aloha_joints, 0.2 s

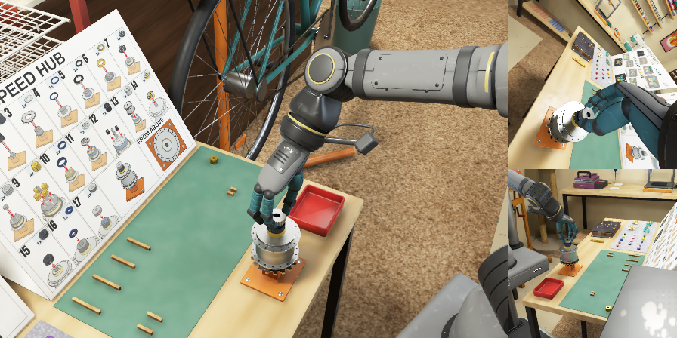R joints -52 -5 -44 114 35 66 -92, 375 138 136, 0 -2 -100, 7 100 -1, 18, tips 14 24 104, 20 55 105, 5 55 106. Torso joints 440. Camera 14 538 722, 53 -51 -68, -69 -72 1
[-0.906, -0.087, -0.769, 1.990, 0.616, 1.146, -1.604, 0.22, 0.014, 0.024, 0.104, 0.020, 0.055, 0.105, 0.005, 0.055, 0.106, 0.440]

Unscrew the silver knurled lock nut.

[-0.832, 0.256, -0.786, 1.697, 0.712, 1.652, -2.228, 0.04, 0.015, 0.044, 0.097, 0.018, 0.042, 0.102, 0.005, 0.044, 0.101, 0.440]
